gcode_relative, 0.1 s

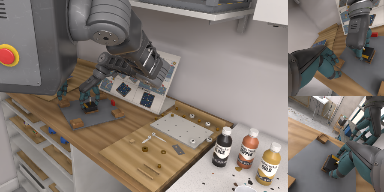R 461 -90 940, -2 -1 -100, -55 83 0, 34, tips 15 12 124, 15 77 125, 7 45 63, -10 43 56. L 432 29 995, 0 0 -100, -100 -5 0, 30, tips 15 -24 124, 24 -69 125, 6 -69 125, -10 -40 66. Base. Camera -572 -344 1522, 89 0 -45, 3 -100 6

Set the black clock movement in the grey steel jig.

T1 G91 G1 X-0.1 Y0.3 Z-1.3 A-0.1 B0.1 C0.0 S18.9
T2 G91 G1 X0.0 Y0.0 Z0.0 A0.0 B0.0 C0.0 S29.9
